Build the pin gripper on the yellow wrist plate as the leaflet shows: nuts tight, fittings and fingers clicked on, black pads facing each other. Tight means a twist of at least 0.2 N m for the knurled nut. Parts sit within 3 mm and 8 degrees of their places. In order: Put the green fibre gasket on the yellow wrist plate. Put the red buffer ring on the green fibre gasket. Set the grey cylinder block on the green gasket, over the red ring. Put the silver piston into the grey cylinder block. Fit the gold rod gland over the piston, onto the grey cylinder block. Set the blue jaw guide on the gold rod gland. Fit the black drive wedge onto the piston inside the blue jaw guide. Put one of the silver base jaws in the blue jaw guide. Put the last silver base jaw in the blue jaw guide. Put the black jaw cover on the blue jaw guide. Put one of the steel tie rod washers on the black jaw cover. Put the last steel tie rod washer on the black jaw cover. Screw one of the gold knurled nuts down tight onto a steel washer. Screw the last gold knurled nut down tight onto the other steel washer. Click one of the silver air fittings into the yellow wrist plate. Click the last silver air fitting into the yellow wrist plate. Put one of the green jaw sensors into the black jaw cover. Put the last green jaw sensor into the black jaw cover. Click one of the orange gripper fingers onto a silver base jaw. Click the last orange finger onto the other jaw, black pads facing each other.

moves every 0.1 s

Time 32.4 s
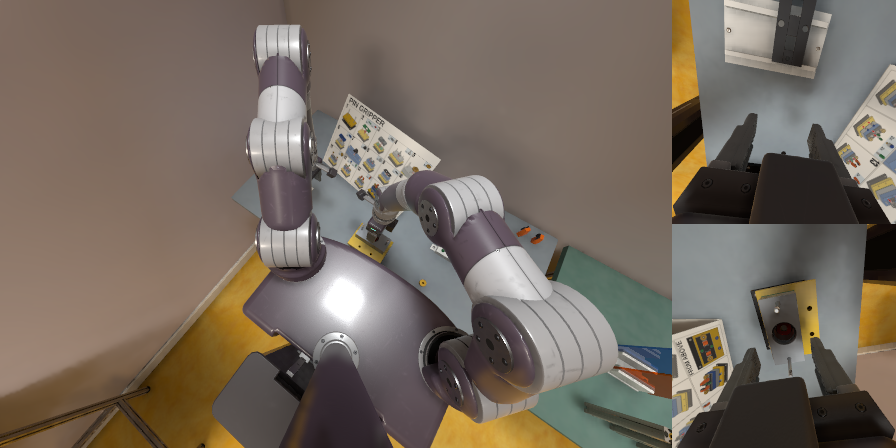C568 R536693320500600500443500418065e544576283 L477694364500600500557500582065e478568351

B489490499
B482484498
B482484498
B490491499
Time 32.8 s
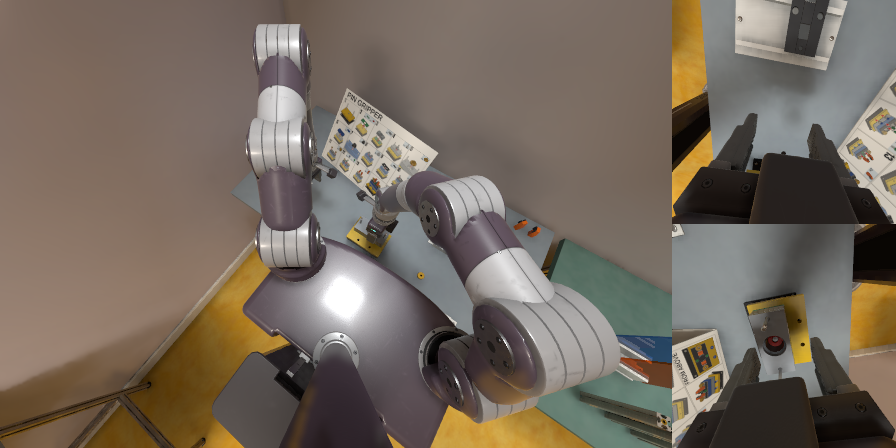C568 R536693319500600500443500418065e544576283 L477693363500600500557500582065e478567350

hold
hold
hold
hold
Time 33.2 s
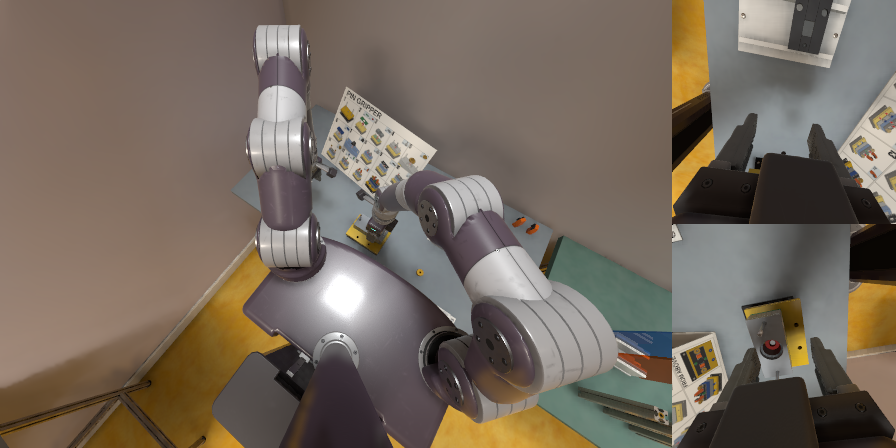C568 R536694319501600499443500418065e544576282 L477694363500600500557500582065e478568349

hold
hold
hold
hold
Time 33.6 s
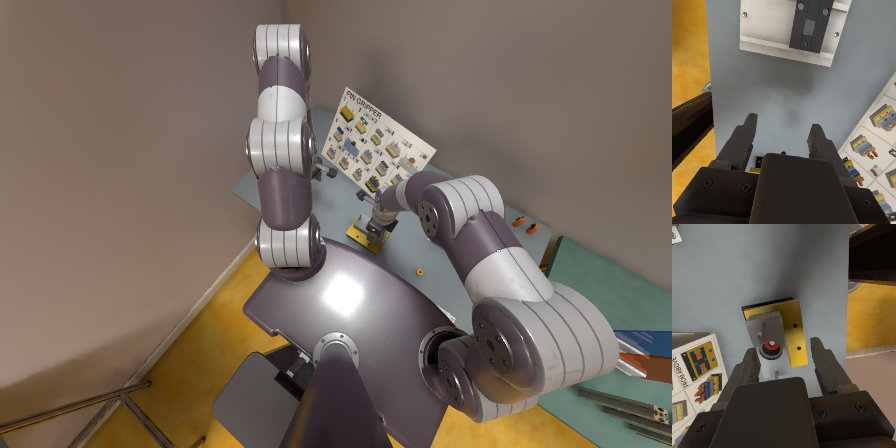C568 R536693320500600500443500418065e544576284 L477693364500600500557500582065e478568352

hold
R508499488500500500460
R518499474500500500460
R526505463500500500460
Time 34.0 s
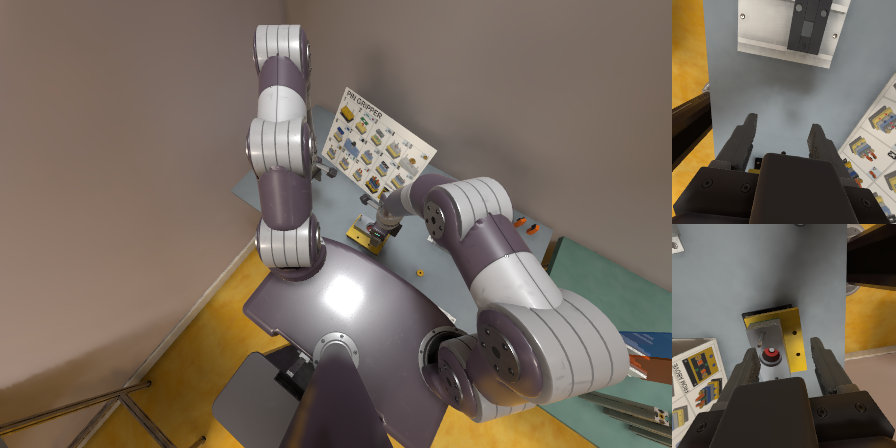C568 R540693314500600500443500418065e546574280 L478694364500600500557500582065e479568350

R531514457
R532522457
R531526459
R530527460500500499480
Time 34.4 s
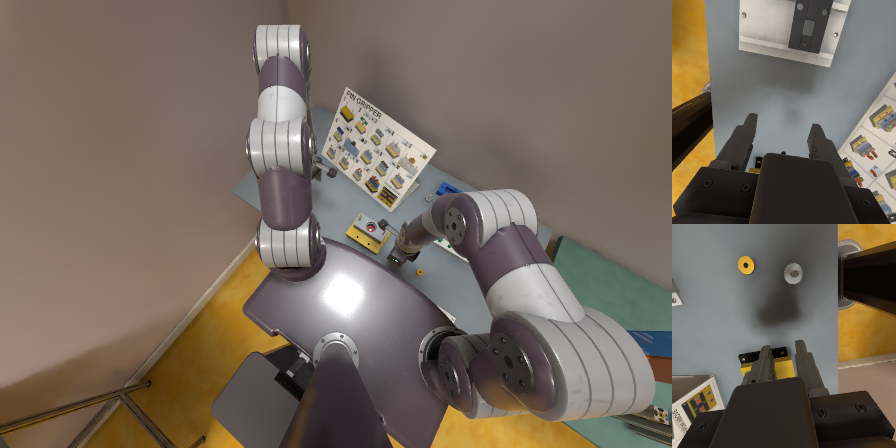C568 R553702297500600500443500418025e554577278 L477694364500600500557500582065e478568351

R529526460
R524520467
R517514476
R509506488
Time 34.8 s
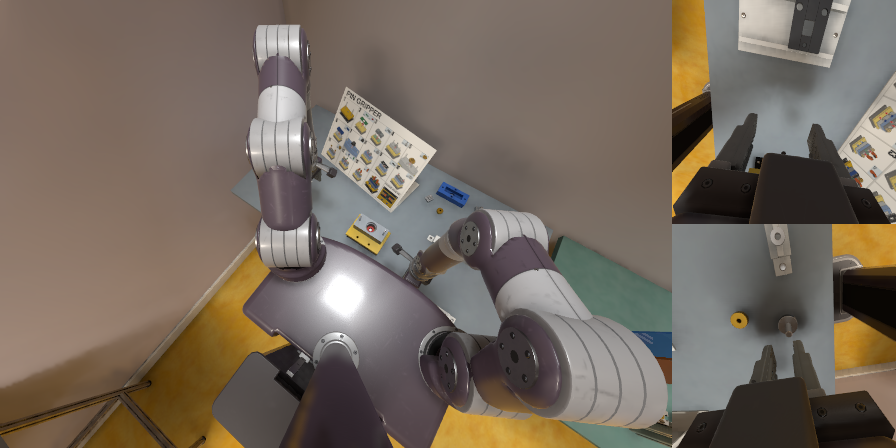C568 R563712282500600500443500418024e562584273 L477694364500600500557500582065e478568351

hold
hold
hold
R500500499
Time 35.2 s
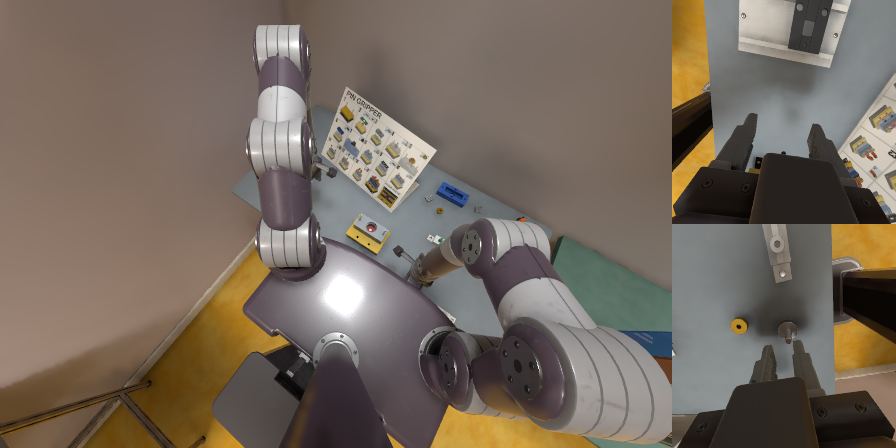C568 R564712282500600500443500418024e562585271 L477694364500600500557500582065e478568351

hold
R499503496500500501500
R500508493e503506514
R502512492e503511512
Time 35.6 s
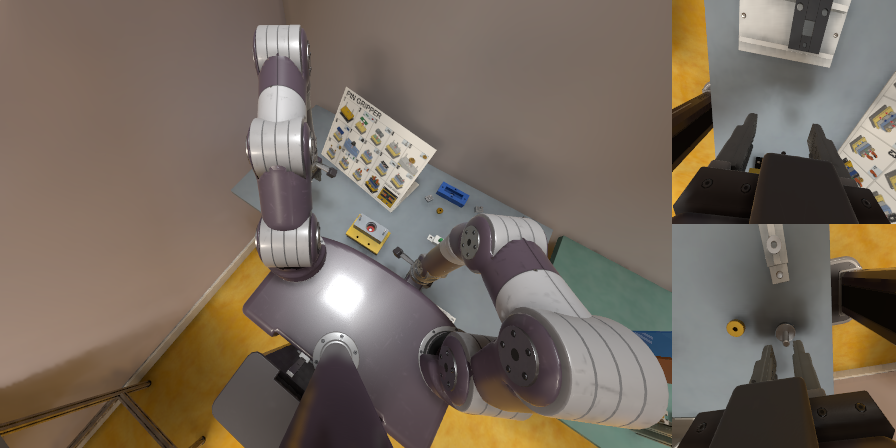C568 R564714281499600499443499418024e563586274 L477694364500600500557500582065e478568351

R502515495501499499500e502515512
R501516498e500516512 Le500500500
R500513498e500513510
R500508498e501509506 Le500500501
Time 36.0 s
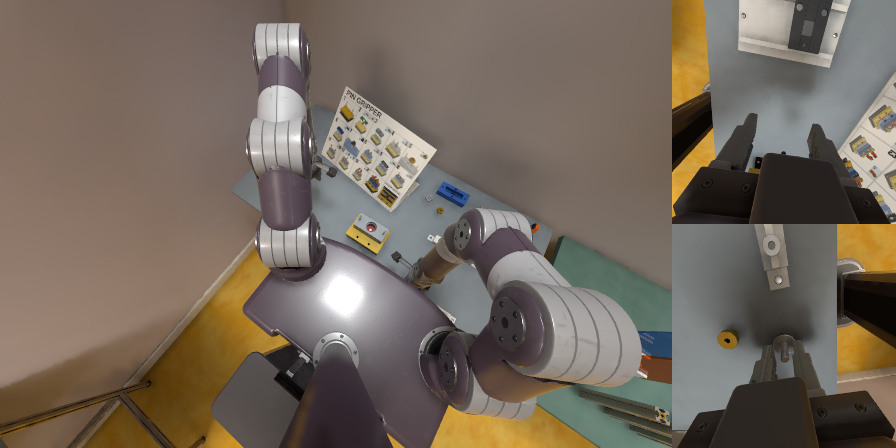C568 R564720279500600500444500417024e563592279 L477693364500600500557500582065e478567350

R500504499
R500500499
hold
R500499499500501500476
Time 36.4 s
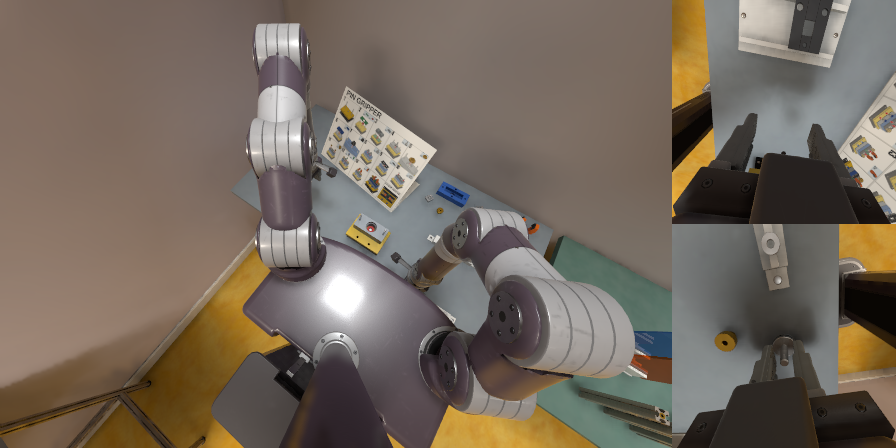C568 R564721279500600500444500417024e563593280 L477693364500600500557500582065e478567351

hold
R500500499500500500500
hold
hold
hold
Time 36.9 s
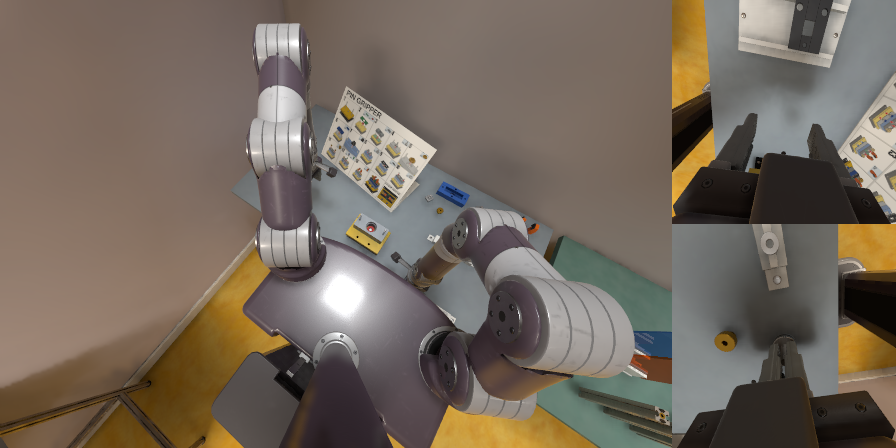C568 R564721279501600500443500418008e563593280 L477693364500600500557500582065e478567351

R497487504e497487505 Le500501500
R492473512e492473505 Le500500499
R484466524e484467507 Le500500498
R478464534e480466512 Le500500498
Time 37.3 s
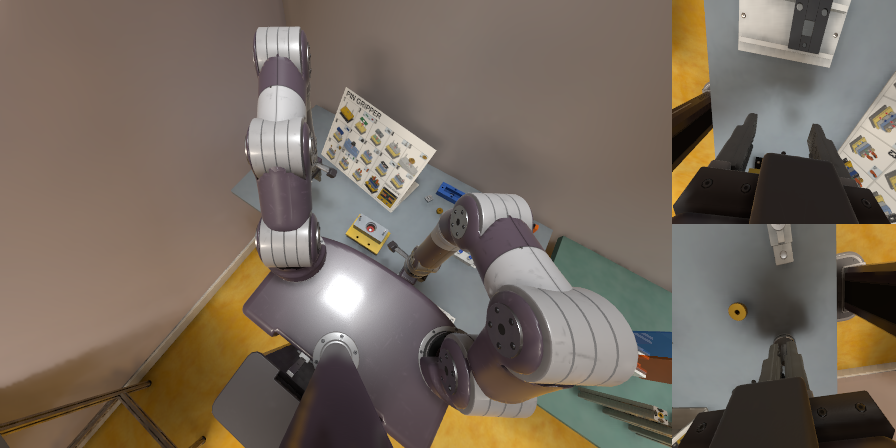C568 R559710288501600500443501418008e559585282 L477694364500600500557500582065e478568350

R478466534
R481471532
R483474529
R488481520
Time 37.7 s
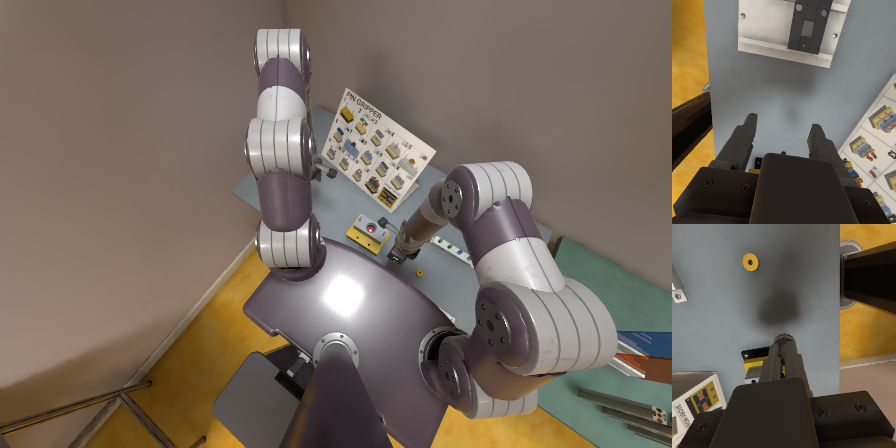C568 R551699301501600500443500418008e552573287 L477695364500600500557500582065e478569350

R492488511
R494491507
R495491509
R495491509
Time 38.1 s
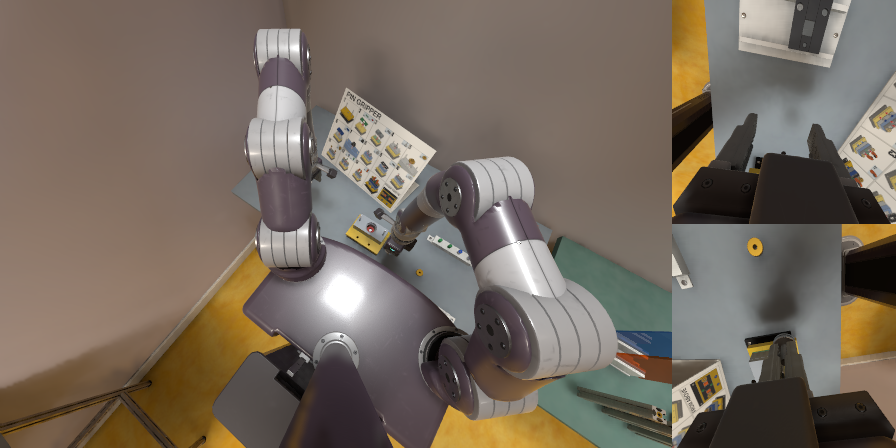C568 R548695306501600500443500418008e550570287 L477695364500600500557500582065e478569350

R494492507500500501500
R494492506
R496492506
R496492508
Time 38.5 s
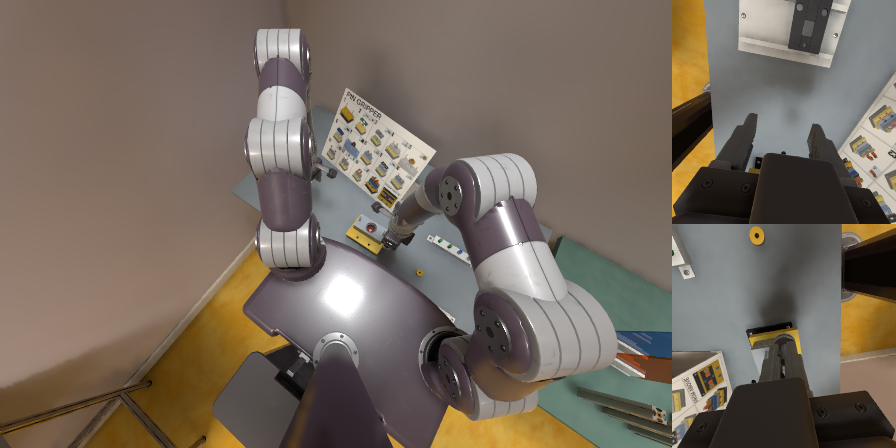C568 R546692310500600500443500418008e549568286 L477695364500600500557500582065e478569350

R493490512
R487487521
R482489530
R481504530
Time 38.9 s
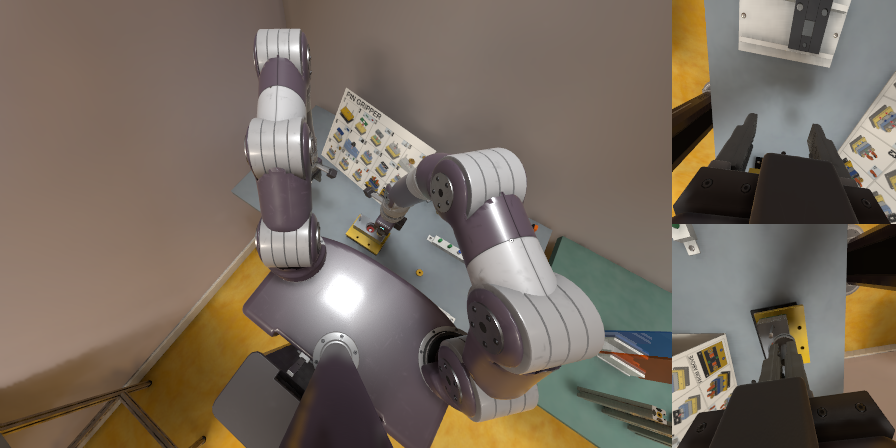C568 R540688321500600499443500418008e546567288 L477695364500600500557500582065e478569350

R484519525
R488525520501500500500
R492522513
R496512505
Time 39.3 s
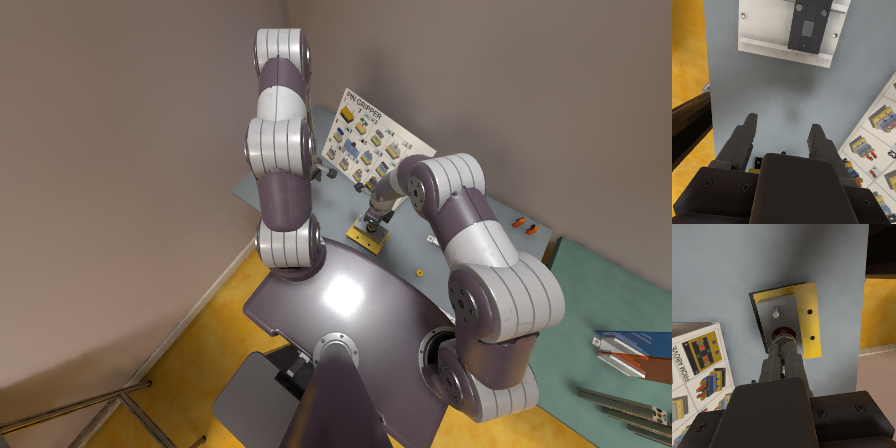C568 R535698328501600499443499418008e542579294 L477695364500600500557500582065e478569349

hold
hold
hold
hold
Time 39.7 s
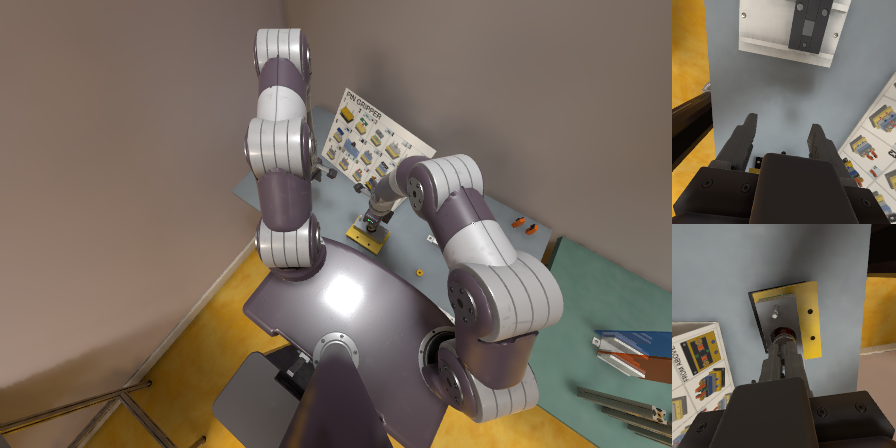C568 R535698328500600500443500418008e542579294 L477695364500600500557500582065e478569350

R501503500
R501506501
R500508500
R500509499
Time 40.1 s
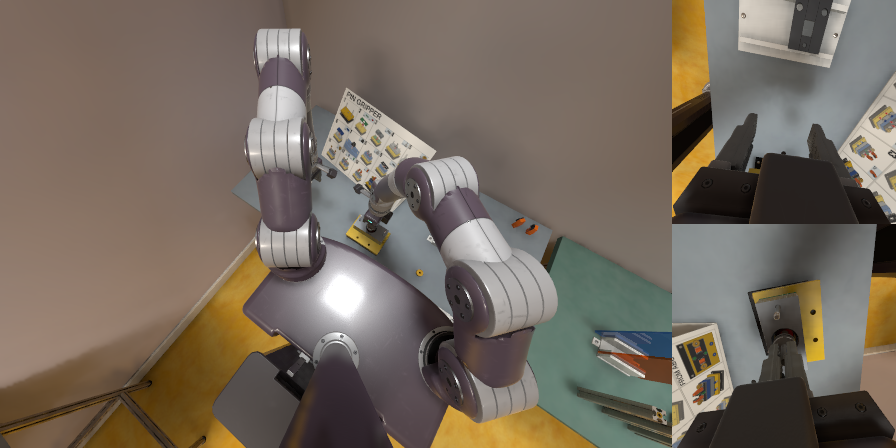C568 R535701329500600499443500418008e542582295 L477695364500600500557500582065e478569350

R500512498
R500514498
R500511499
R500507500
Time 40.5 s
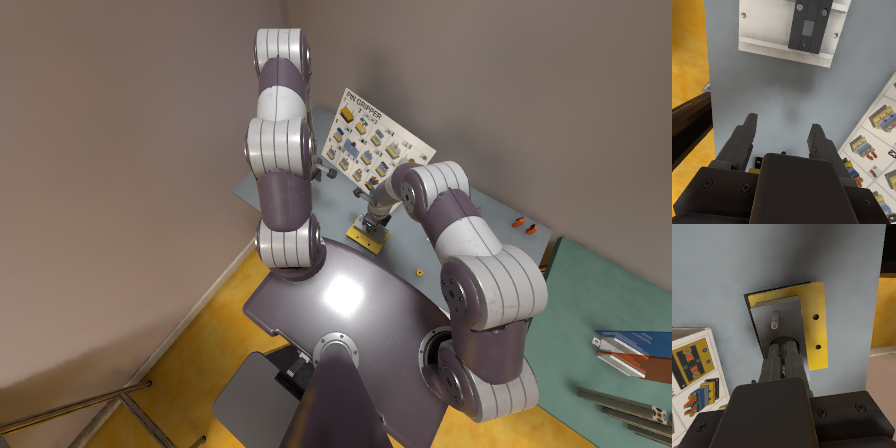C568 R535707329500600499443500418008e541587297 L477695364500600500557500582065e478569350

hold
R500500500
hold
hold
R500499500501500500510
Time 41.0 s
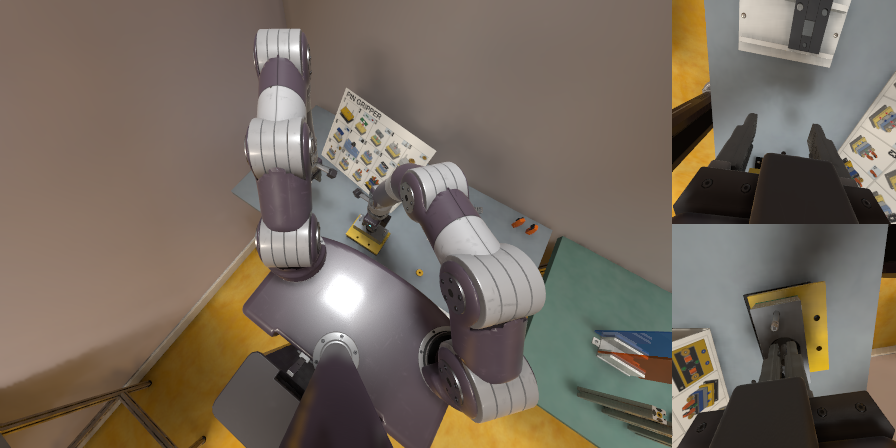C568 R535707329500600499443500418008e541588297 L477695364500600500557500582065e478569350

hold
hold
hold
R501496498
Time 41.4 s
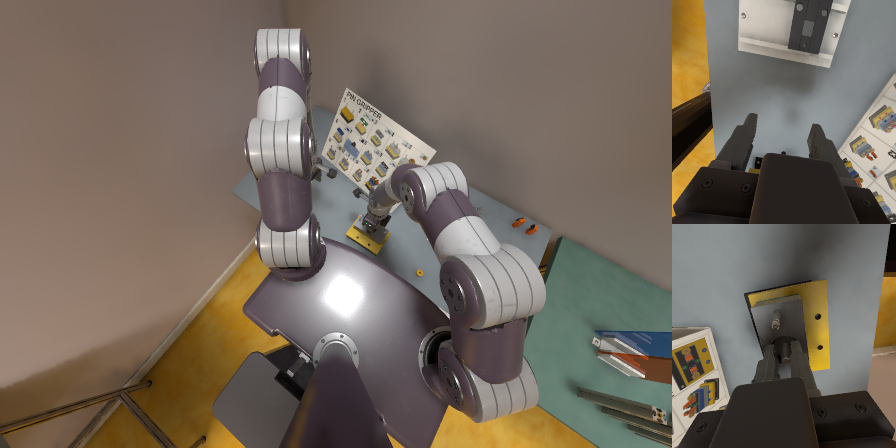C568 R535707329500600500443500418018e541588297 L477695364500600500557500582065e478569350

R502483497
R504470497500500500516
R514469495
R527476493
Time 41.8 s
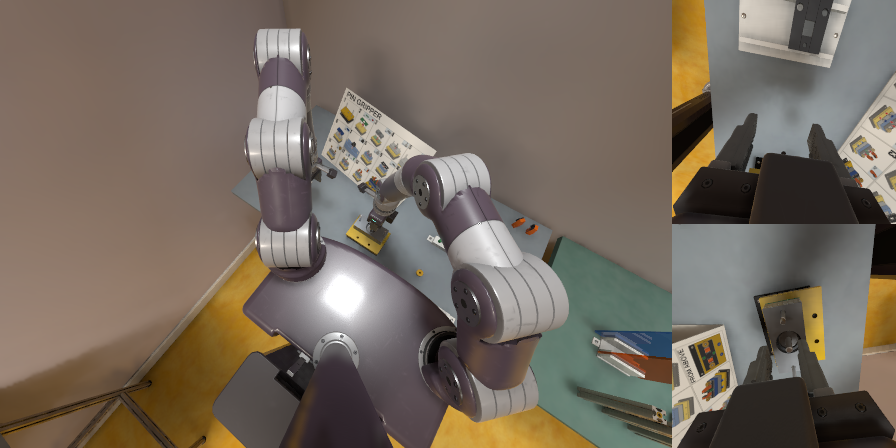C568 R540696328500600500443500418034e544578294 L478695364500600500557500582065e479569350

R544487490
R559497487
R565506485
R567512485
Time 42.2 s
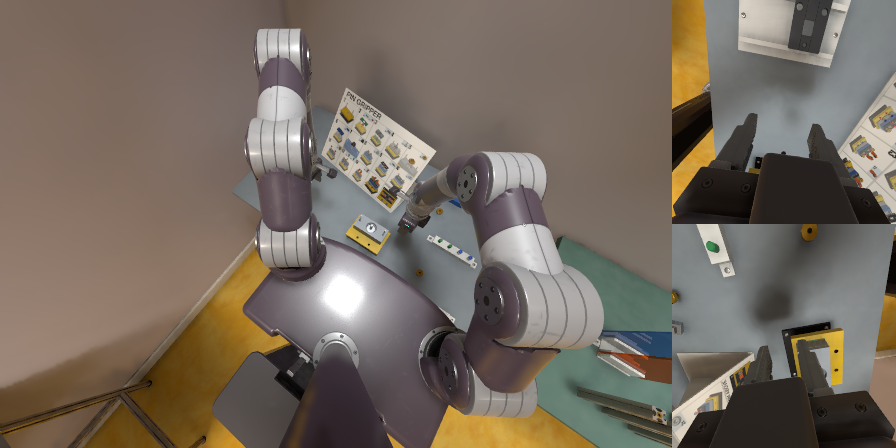C568 R565696323500600500443500418034e559574293 L477695364500600500557500582065e478569350

R567515483
R566515484
R567515484
R568514484
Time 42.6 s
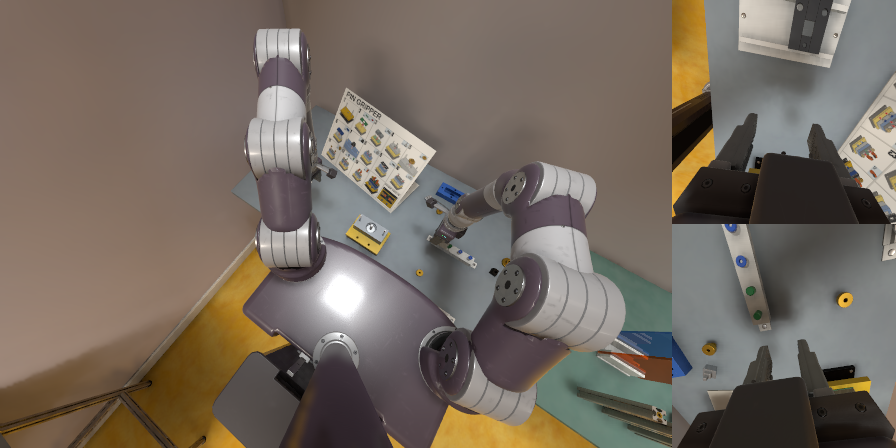C568 R594703316499600500443499418034e580580291 L477695364500600500557500582065e478569350

R568515484
R567515484
R568515485
R567515484
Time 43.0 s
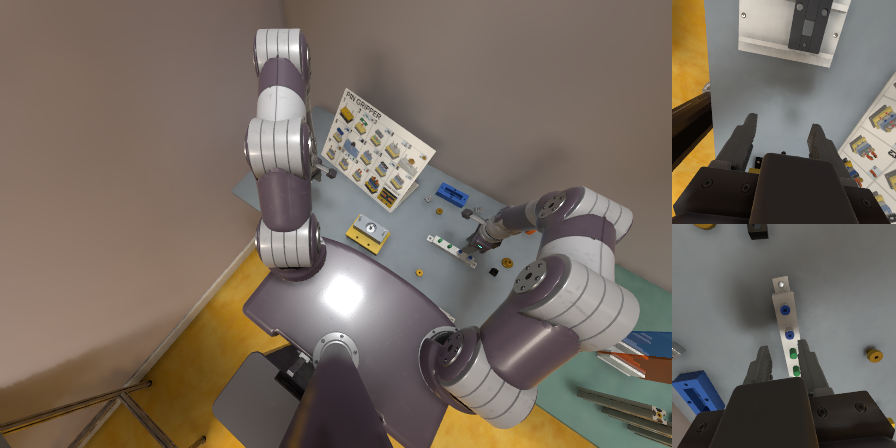C568 R623710310499600500443499418034e599589285 L477695364500600500557500582065e478569350

R567515484
R567514484
R567514484
R564514485
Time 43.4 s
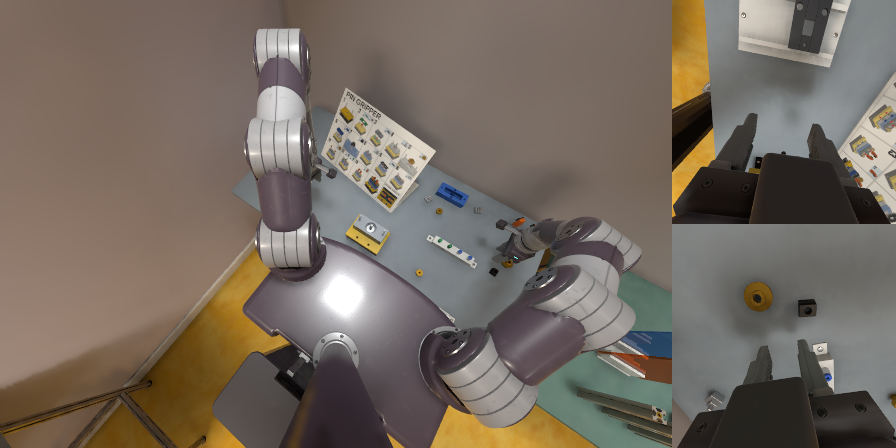C568 R652717303499600500443499418034e615603277 L477695364500600500557500582065e477569350

R552512488
R538508491
R521504495
hold
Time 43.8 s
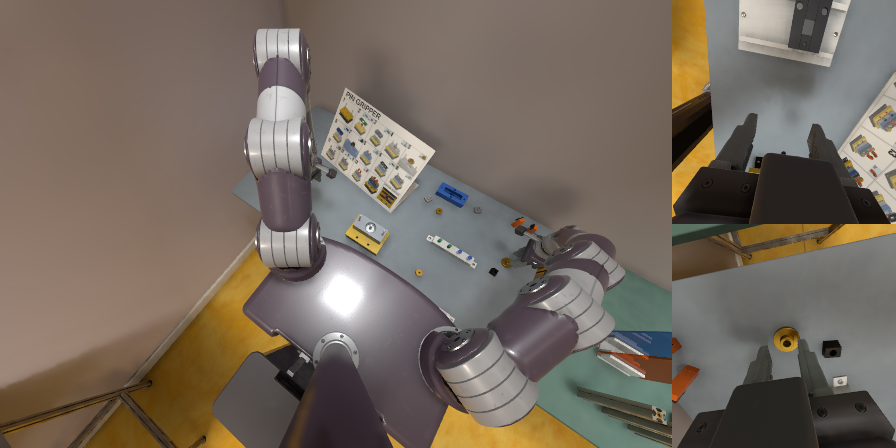C568 R665720300499600500443499418034e620617272 L477695364500600500557500582065e477569350

hold
hold
hold
hold
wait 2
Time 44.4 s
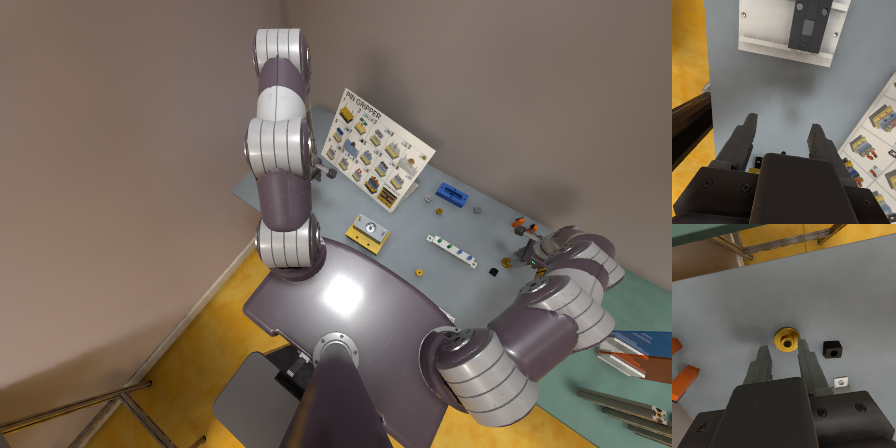C568 R666720300500600500443500418034e620617272 L477695364500600500557500582065e477569350

hold
R497510497
R496520496
R497517497
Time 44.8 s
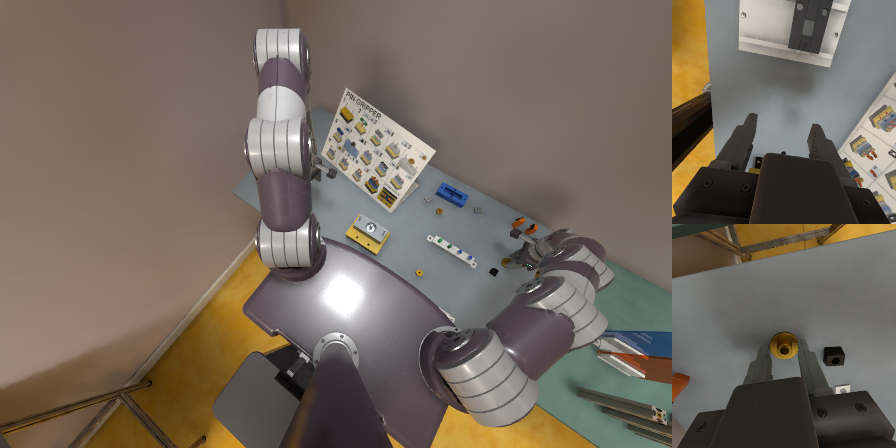C568 R665726300500600500443500418034e620621272 L477695364500600500557500582065e477569350

R499510498
hold
R499500499
hold
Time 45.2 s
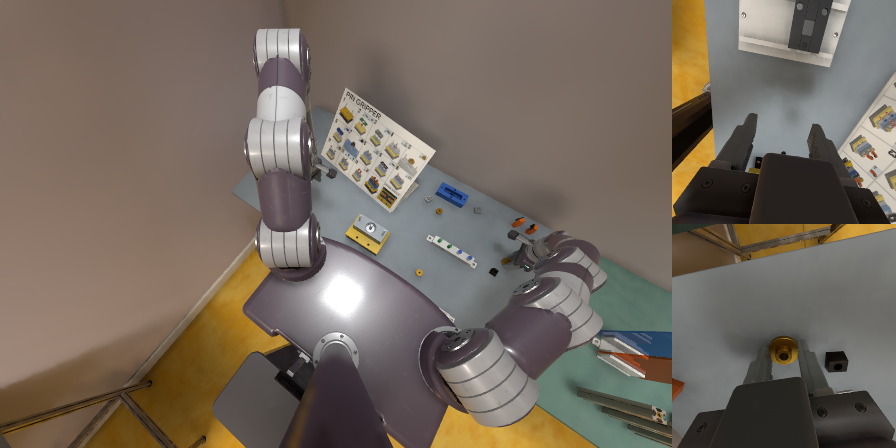C568 R665728299500600500443500418034e620624271 L477695364500600500557500582065e477569350

R499499499500500500465
hold
hold
hold
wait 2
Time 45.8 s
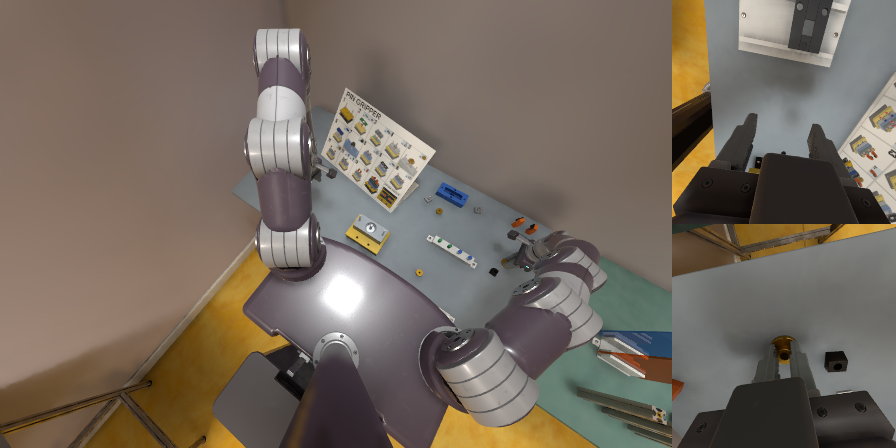C568 R665728299500600500443500418018e620624272 L477695364500600500557500582065e477569350

R491488502
R479477504
R460473507 L499499499
R443475511
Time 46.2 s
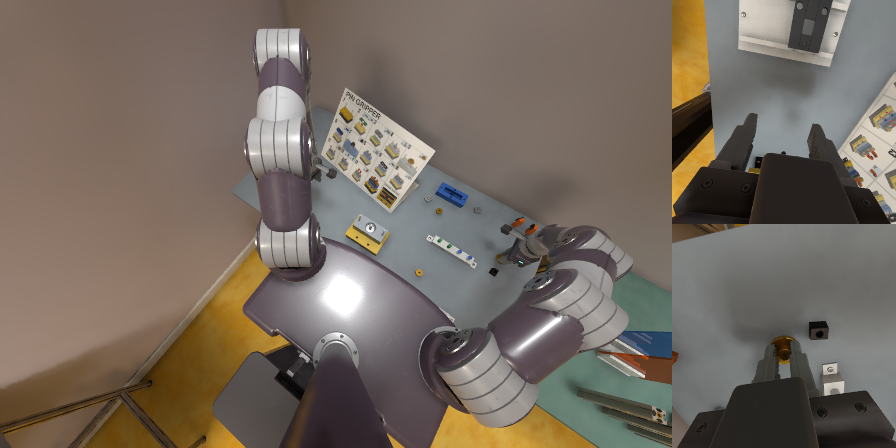C568 R652719302501600500443501418018e617609275 L477695364500600500557500582065e477569350

R434476513
R430478514
R430480514
R431481513
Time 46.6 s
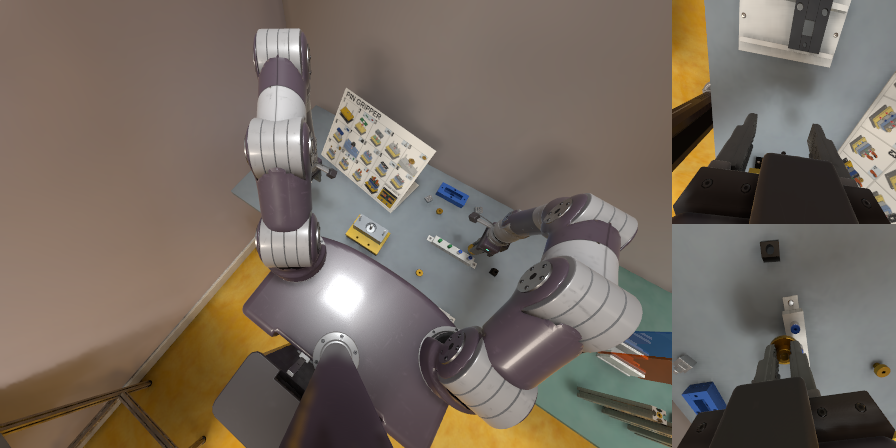C568 R623710309501600500443501418018e603591283 L477695364500600500557500582065e478569350

R430481513
R429481513
R430482513
R431482513
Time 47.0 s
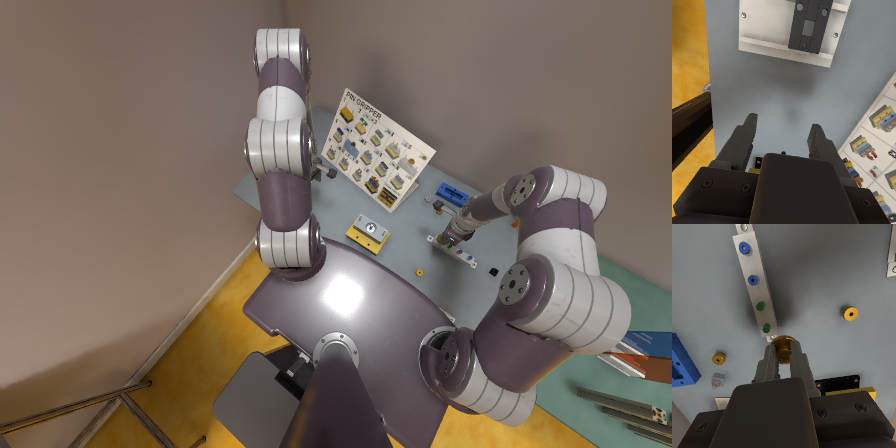C568 R592702316501600500443501418018e583580290 L477695364500600500557500582065e478569350

R430481513
R431481513
R431482513
R431484513
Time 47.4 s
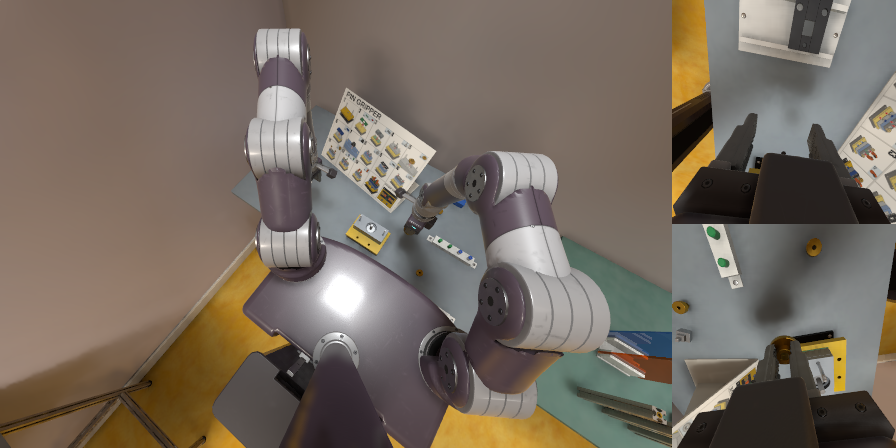C568 R562694323501600500443501418018e562574292 L477695364500600500557500582065e478569350

R432490513
R437499512
R450509510
R465516507
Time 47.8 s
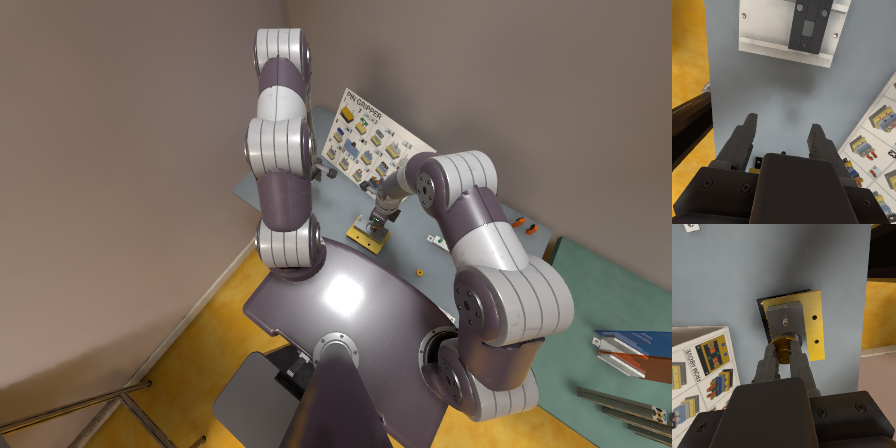C568 R538696328501600499443500418018e545576293 L478695364500600500557500582065e479569350

R482511503
R495503499
hold
R500499498
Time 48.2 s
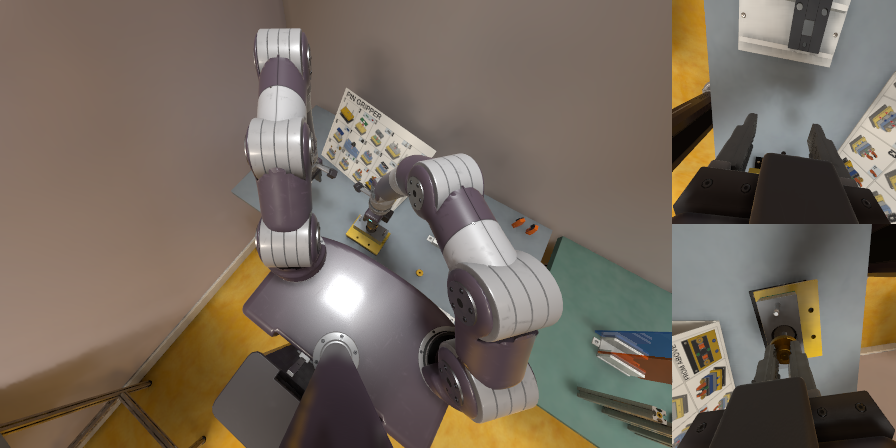C568 R535698329500600500443500418018e542579294 L477695364500600500557500582065e478569350

hold
hold
hold
hold
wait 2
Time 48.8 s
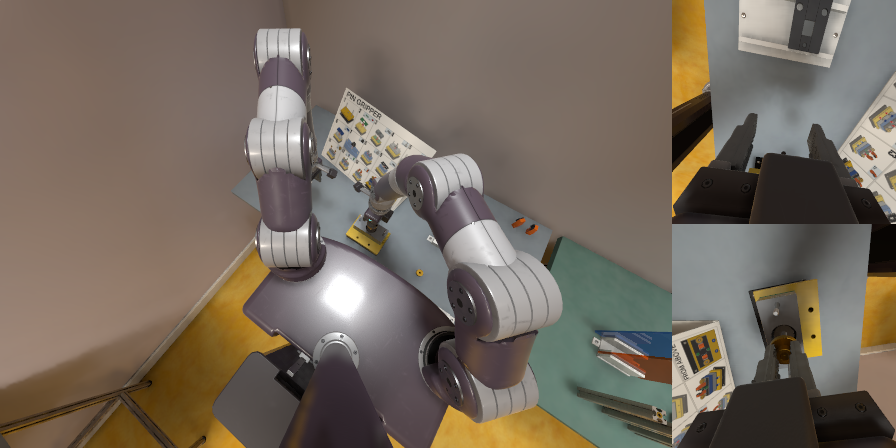C568 R535698329500600500443500418018e542579294 L477695364500600500557500582065e478569350

hold
R501499498
hold
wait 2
R500501499
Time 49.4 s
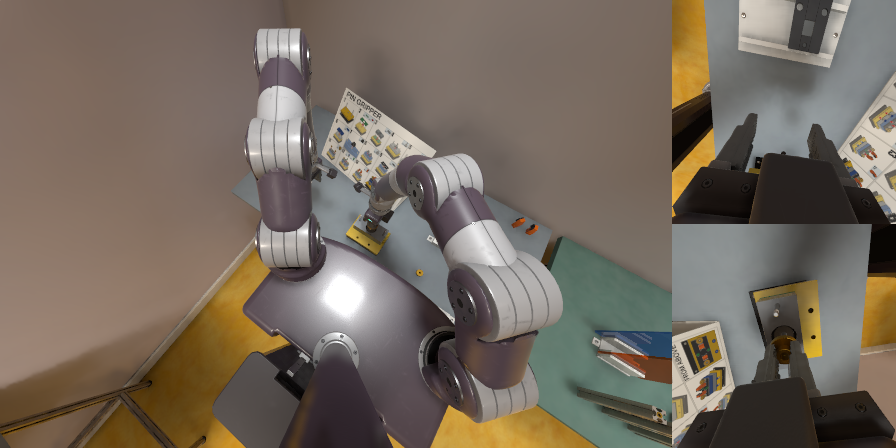C568 R535698329500600500443500418018e542579294 L477695364500600500557500582065e478569350

R501504499
R501505499
R500505499
R500505499
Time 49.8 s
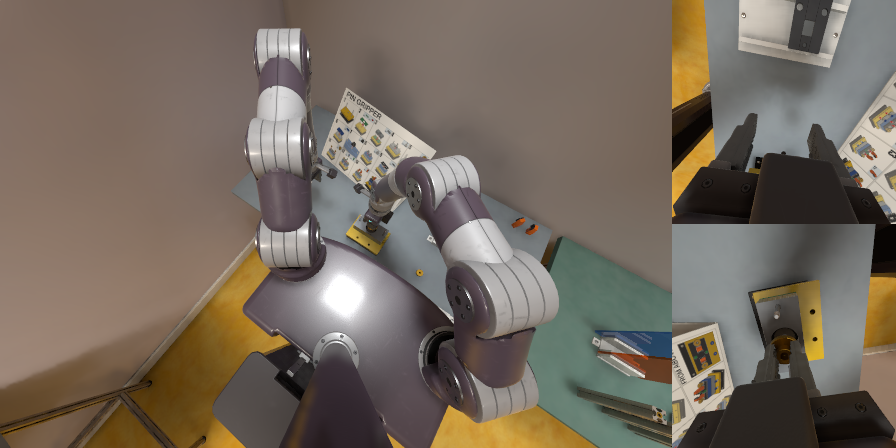C568 R535700329500600499443500418018e542581295 L477695364500600500557500582065e478569350

R500505498
R500503498
hold
hold
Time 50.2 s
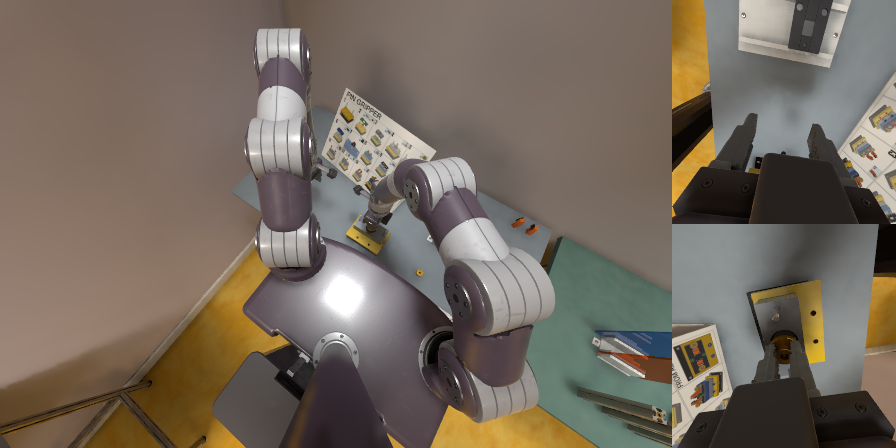C568 R535702329500600500443500418018e541583295 L477695364500600500557500582065e478569350

R501507499
R501515499
R500513499
R500507499
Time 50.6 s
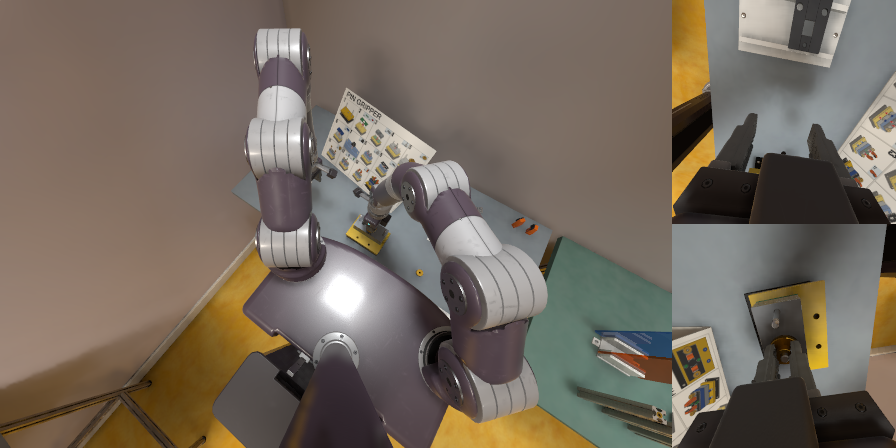C568 R535707329500600499443500418018e541587297 L477695364500600500557500582065e478569350

hold
hold
R500499498
hold
R500499499500500500511
